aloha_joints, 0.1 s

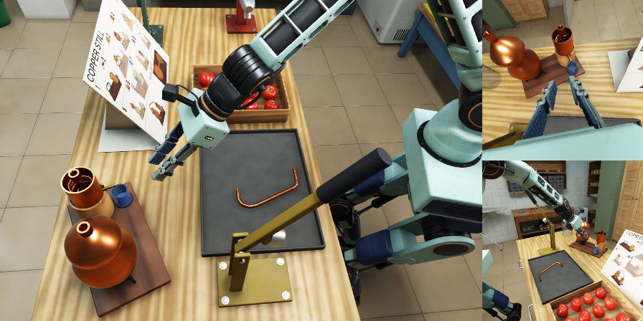R joints 14 39 40 98 123 -17 34, 681 215 1011, 57 28 -77, 46 -89 1, 32. Torso joints 374. Base. Camera 479 587 1597, 5 -58 -81, -98 -17 6
[0.236, 0.687, 0.695, 1.714, 2.152, -0.291, 0.587, 0.23, 0.374, 0.000, 0.000, 0.000]

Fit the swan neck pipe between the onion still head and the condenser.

[0.291, 0.607, 0.701, 1.887, 2.136, -0.220, 0.598, 0.23, 0.374, 0.000, 0.000, 0.000]
